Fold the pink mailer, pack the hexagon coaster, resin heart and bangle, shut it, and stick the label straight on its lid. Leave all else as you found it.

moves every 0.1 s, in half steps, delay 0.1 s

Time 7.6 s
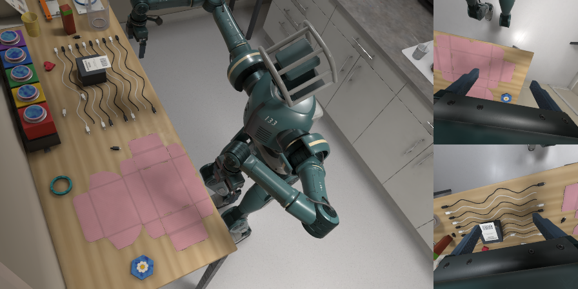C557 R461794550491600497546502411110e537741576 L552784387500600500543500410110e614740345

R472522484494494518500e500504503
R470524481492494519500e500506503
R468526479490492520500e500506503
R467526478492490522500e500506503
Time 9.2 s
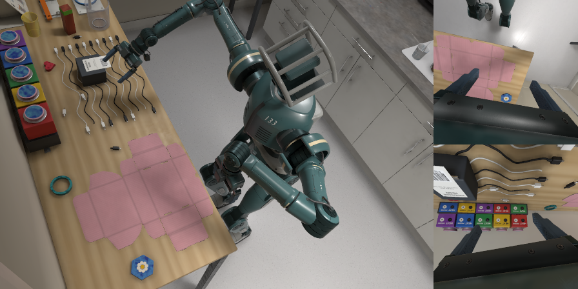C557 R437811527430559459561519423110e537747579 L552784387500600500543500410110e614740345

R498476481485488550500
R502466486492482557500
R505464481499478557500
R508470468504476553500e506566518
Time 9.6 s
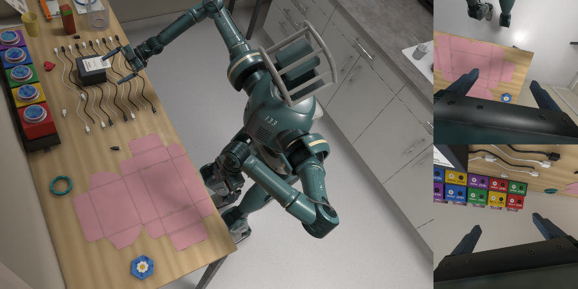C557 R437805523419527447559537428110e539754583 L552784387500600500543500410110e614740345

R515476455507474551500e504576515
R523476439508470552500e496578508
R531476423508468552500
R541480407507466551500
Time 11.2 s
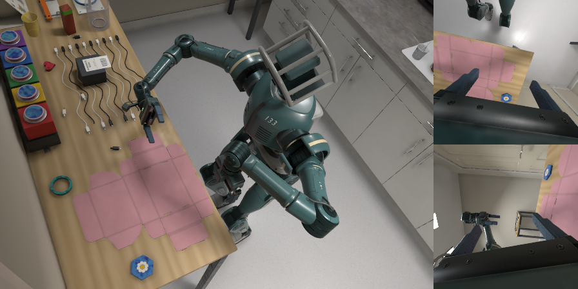C557 R493798443537498407469594486110e514793559 L552784387500600500543500410110e614740345

R568544460520458561500
R553548471520460561500
R538548478521462560500e470456442
R520546484521464560500
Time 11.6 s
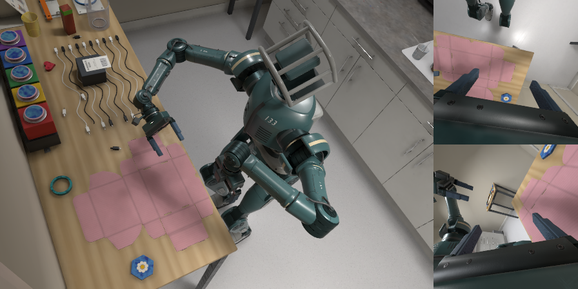C557 R506808434556534425434574484110e506788546 L552784387500600500543500410110e614740345

R507542489522468557500
R496538495522470554500
R486532498522474554500
R477526500520476551500
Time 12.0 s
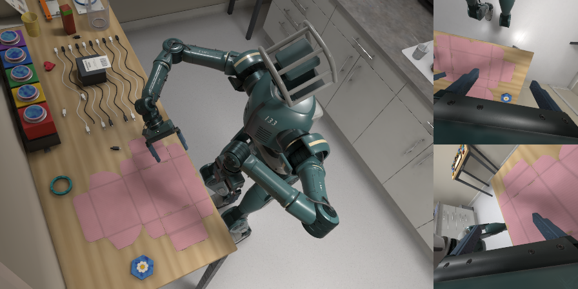C557 R507816432550568447414545476110e501778534 L552784387500600500543500410110e614740345

R471518502519480546500
R465512504517482545500
R464506503518484542500e500454467
R464502503516486536500
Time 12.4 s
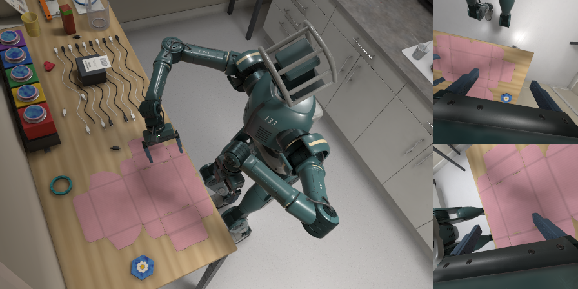C557 R501820432529589464407518467110e500770526 L552784387500600500543500410110e614740345

R466498502513490533500
R468496502512492529500
R471492502510492525500
R477492503509494521500
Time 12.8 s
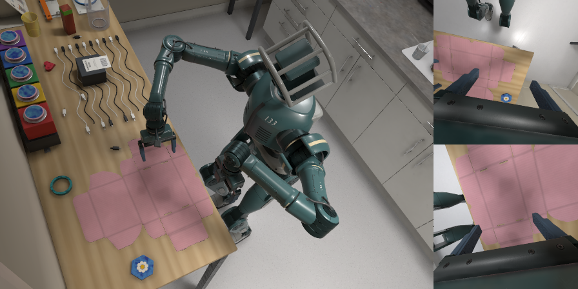C557 R494819433510597476408500461110e500762520 L552784387500600500543500410110e614740345

R481494502507496515500
R487496500503496510500
R493498501502498506500
hold
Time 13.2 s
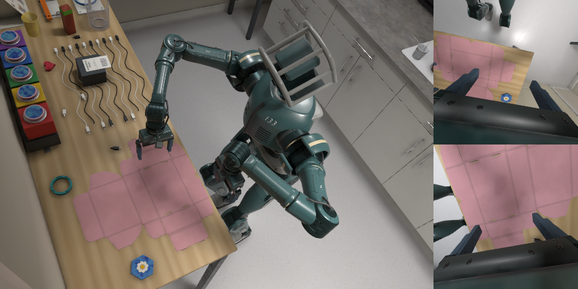C557 R490818433500598480410492458110e500759518 L552784387500600500543500410110e614740345

R500500500
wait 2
R500500500500500500460 L477518490498500501460
R500500500500500500460 L451536480498500504460
R500500500500500500460 L429552472498500504460
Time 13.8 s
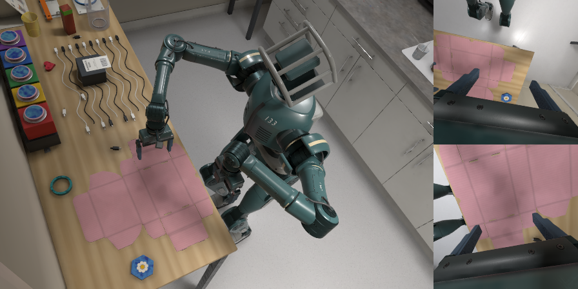C557 R490817433500598481410492458109e500759518 L550785386500600500543500410104e613741345

R500500500500500500460 L417560466498500507460e454516503
R500500500500500500460 L413564464496500508460e452514507
R500502500500500500460 L412564462496500508460
R500502500500500500467 L412566462496500508460
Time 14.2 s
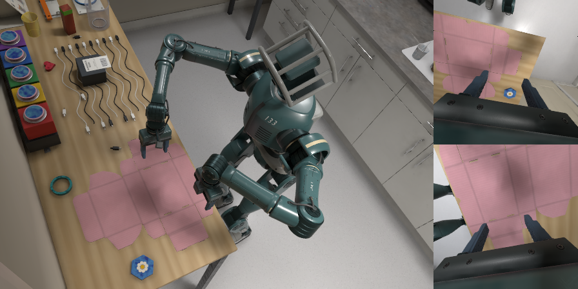C557 R490817433500598481410492458073e500758518 L533797379496600498543500410068e603744346

L412564462496500508460
L420556466496500508460
L429550472496500508460
L444540478
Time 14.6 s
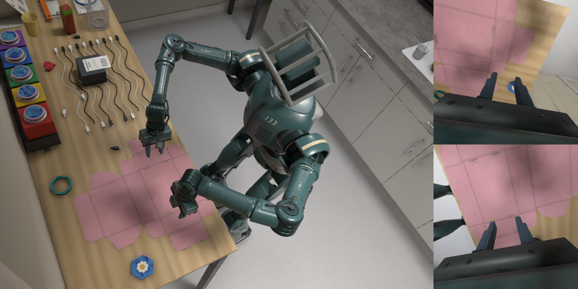C557 R490818433500598481410492458040e500759518 L515811372491599495543500410032e591751349

L459528484498500504500
L478516492
hold
L500500500
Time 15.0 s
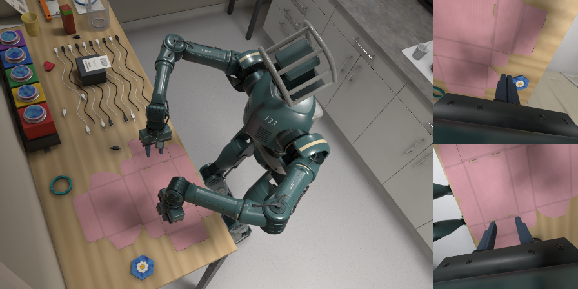C557 R490818433500598481410492458040e500759518 L506818369488599494543500410000e585755351

hold
R499506498 L500504497
R496534495500500497500 L500530487502498496500
R493566491502498496500 L501562476505498491500
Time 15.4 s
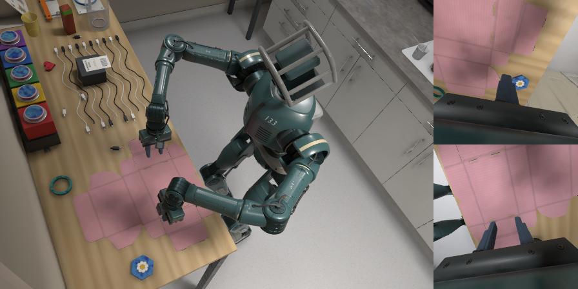C557 R490819433500598481410492458040e500759518 L506818368488599494543500410000e585755351

R487590487503498495500 L502590468509498485500e482542504
R488598484502498493500 L501602466509498485500e476548509
R490596487502498493500 L500600474505498491500
R490584490502498496500 L500588487502498496500
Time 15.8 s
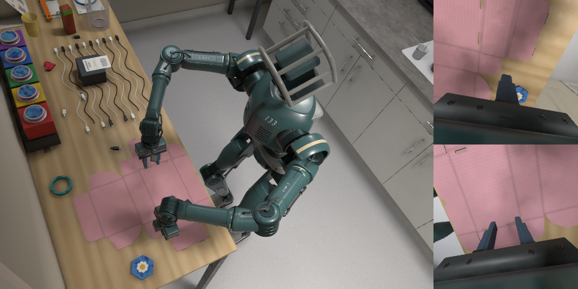C557 R487838430505598483410497456040e499768513 L506838361498600500545500411000e581764352

R494562492500500497500 L501568494
R495542494500500497500 L500548497500500500500
R498530497 L500534500
R499526498 L500528500
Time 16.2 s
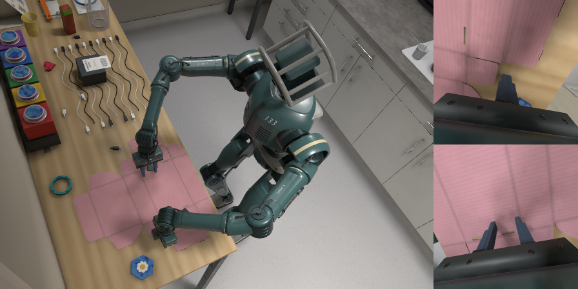C557 R486851429508598484410500456040e500776508 L507852360500600500545500411000e578772354

R499524498 L500524500
R500522500 L500522500
R500520500
L496506498
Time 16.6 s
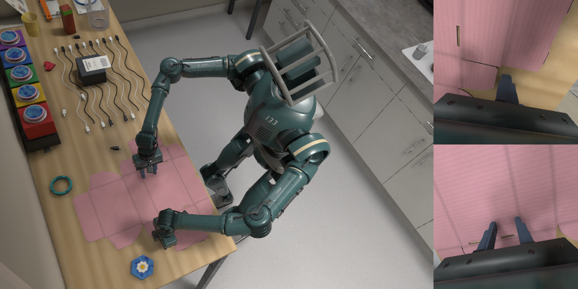C557 R486853429507598483410499456039e500779507 L507856361499600500545500411000e577775354

R501520502
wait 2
R502518499 L494502502
R502516499 L492498506
L490500513
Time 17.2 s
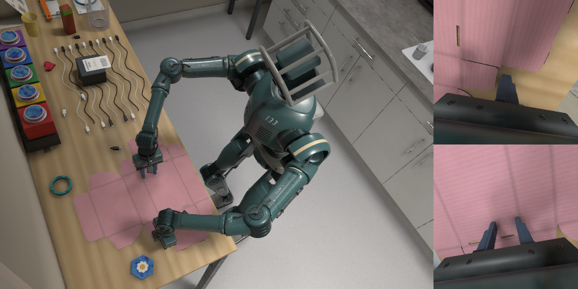C557 R486854429506598484410499456039e500779507 L507856361499600500545500411000e577775355

L491502515
L491502512
L493500508
L495492507
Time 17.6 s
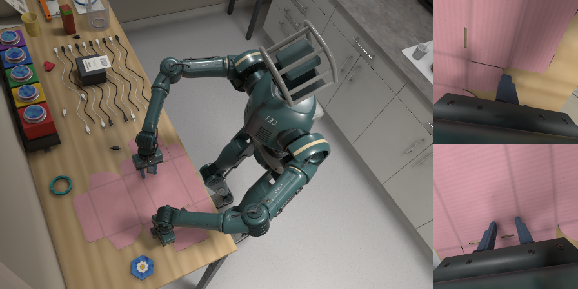C557 R486854429506598484410499456039e500779507 L505856363499600500545500411000e576775356

L495482507
L493472511
L491466515
L489464519
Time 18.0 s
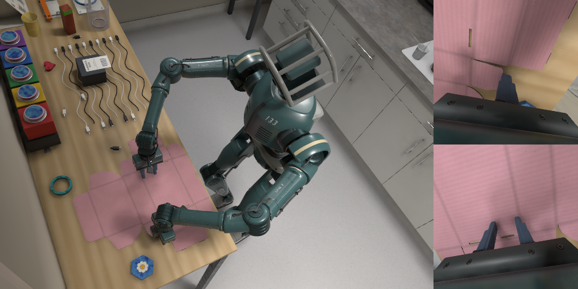C557 R486854429506599484410499456039e500779507 L505852364500600499546499411000e576773356

L487464523
L485468527
L483476531
L480490536
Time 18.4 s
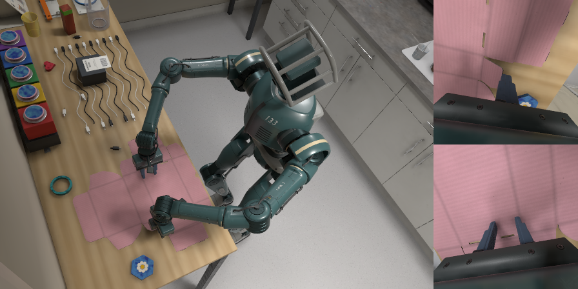C557 R486854429506598484410499456039e500779507 L503844368499600499546500411000e575770356

L478506543
L473518549510502503500
L470518549515500506500e488512514
L471520548519500511500e489516509
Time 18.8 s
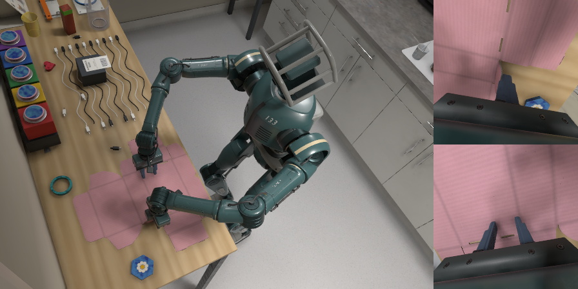C557 R486854429506598484410499456039e500779507 L498844377498600504545504411000e571770360

L473524549519500511500
L475530543520500510500
L477534536519500508500
L483534526513500507500
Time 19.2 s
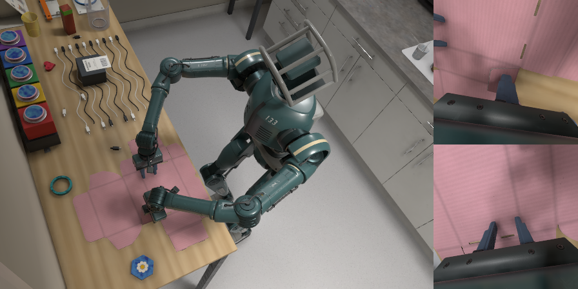C557 R485854429506598484410499456039e500778507 L493850387491598517544520413000e569775362

L489534519509500505500
L493524508505500503500
hold
hold
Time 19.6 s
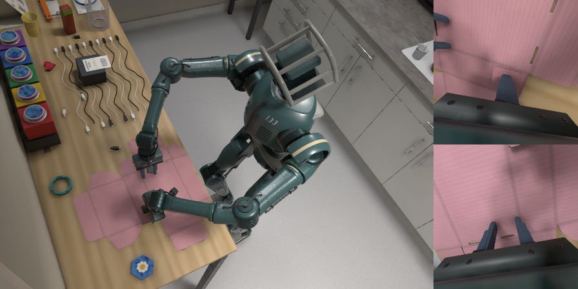C557 R485854429506598484410498456039e500778507 L492854390488597523544526414000e569780363

R502482499500500497461
R498450501500494497500
R478434514500468503500
R461446531501438507500
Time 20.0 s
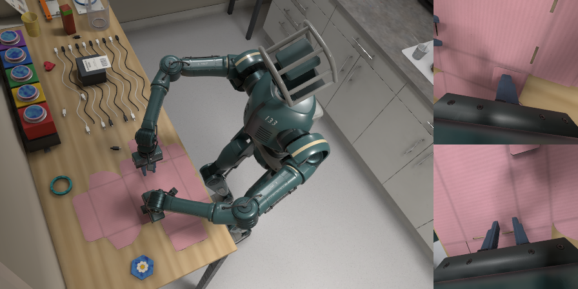C557 R485847429507598484412499452024e500776508 L492854390488596523544526414000e569780363

R446466542501420512500
R442482543501414512500e497488512
R441490544501412512500e499494511
R441498541501410512500e499500508
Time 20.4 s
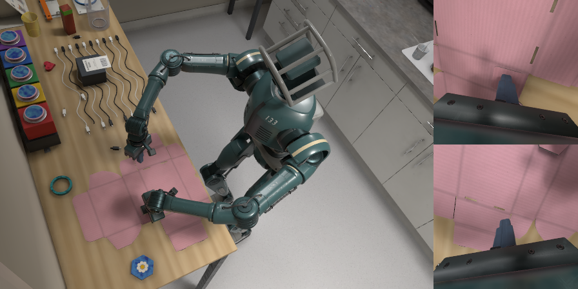C557 R474840438506599490454494412000e499772511 L492854390488596523544526414000e569780363

R444516539503410510500e499506498
R446536535505414509500
R455548527505424506500
R466550522504438505500
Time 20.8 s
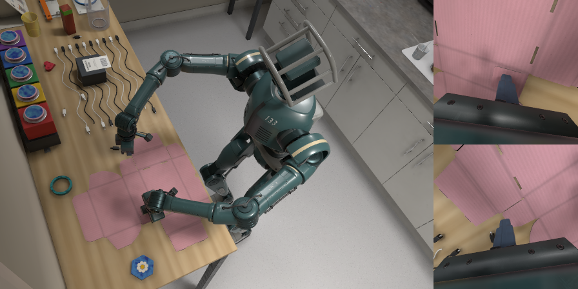C557 R463844447502600496517496401000e499774512 L492854390488596523543526414000e569780363

R477542513504458505500
R485534507502474503500
R493528501501488502500
R498526501
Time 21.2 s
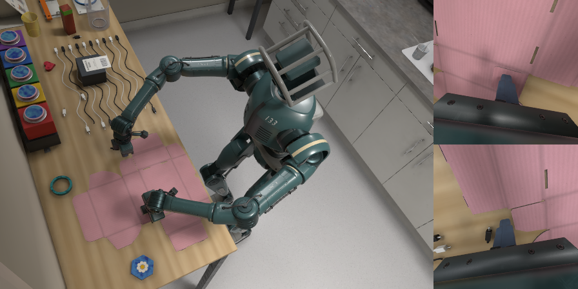C557 R458853450500600500544500410000e500779510 L492854390488596523544526414000e569780363

R500516500
R498506501500500500500
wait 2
R502502499
R503500498500502500500
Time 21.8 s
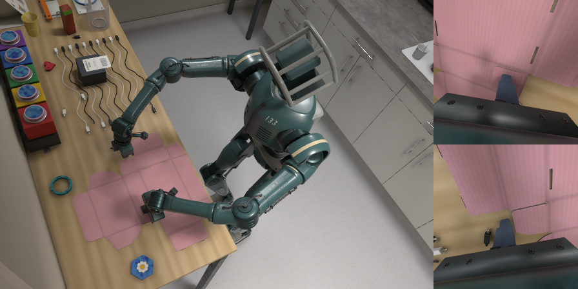C557 R458855450500600500544500410000e500780509 L492854390487596523543526414000e569780363

R507500492
R507500487
R506500485
R503500490
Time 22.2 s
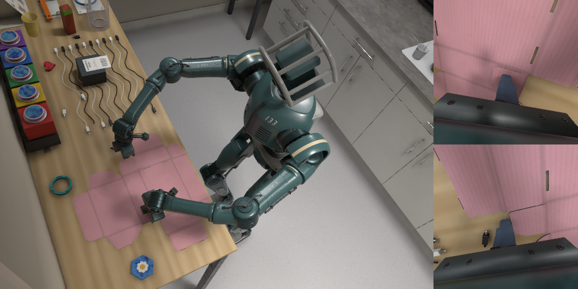C557 R460854448500600500544500410000e500780509 L492854390488596523544526414000e569780363

R504492492
R504482492
R504472489499500498500
R506466485
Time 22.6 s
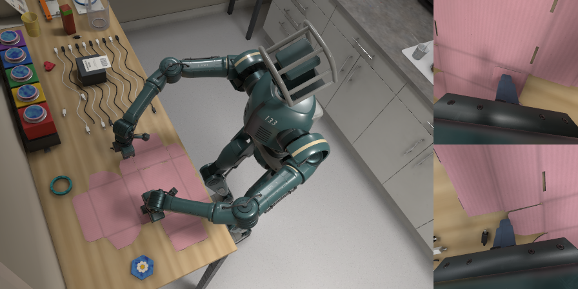C557 R460853448499600500543501410000e500779508 L492854390488597523544526414000e569780363

R510464480
R511464476
R513468472
R515474468
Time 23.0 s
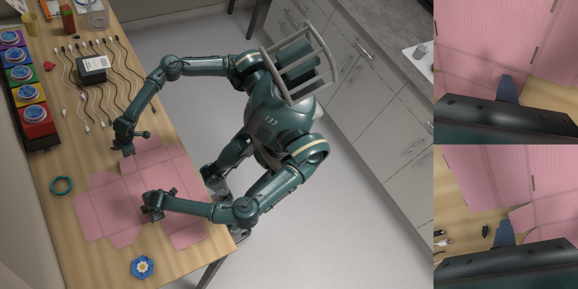C557 R461845445499600501543501410000e500775507 L492854390488597523544526414000e569780363

R519488462
R521504456
R525520447491500495500
R530534438484500490500
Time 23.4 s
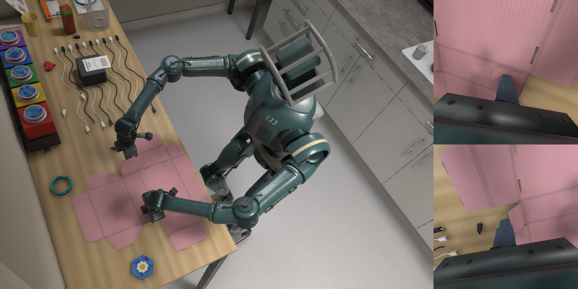C557 R464840440499600500543501410000e500773503 L492854390487597523544526414000e569780363

R527532443481500489500
R526524449480500490500
R523528454480500490500
R519530462483500491500
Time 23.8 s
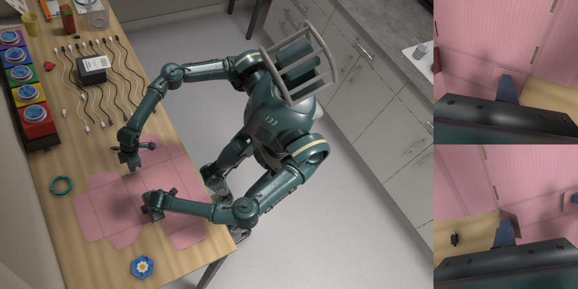C557 R470846427506599488543486411000e502779499 L492854390488597523544526414000e569780363

R512532473485500494500
R508534481489500496500 L500504500
R504524489495500497500 L500476500
L502442503500498500500
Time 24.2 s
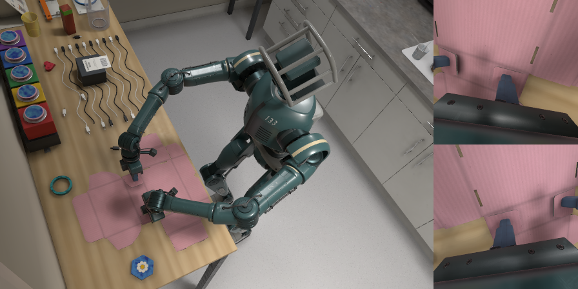C557 R472852421510597477542475413000e503784498 L492854390488597523544526414000e569780363

L517416505499482498500
L537412512499462496500e535426467
L559432517499440496500e546420464
L573456522499424493500e549430469
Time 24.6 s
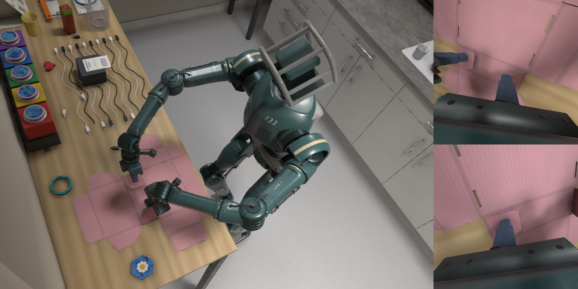C557 R472852421511597476542474413000e503785498 L495838392486597521556525421000e574769358

L579472529498416491500e542440479
L578478541498416491500e528444493
L574490556499420488500e507450509
L570506577500426484500e478462530
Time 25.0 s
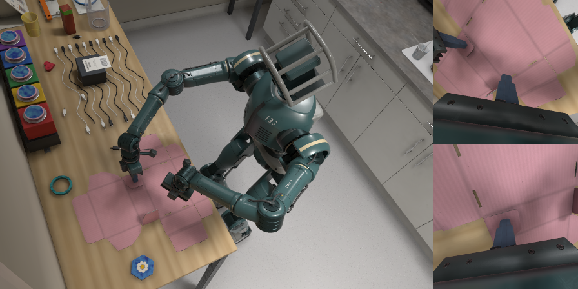C557 R472852421511597476542474413000e503785498 L512830398481598509591521465000e583755353

L563520593501432482500
L558526600501436482500
L553532603501442482500
L547538603502452483500
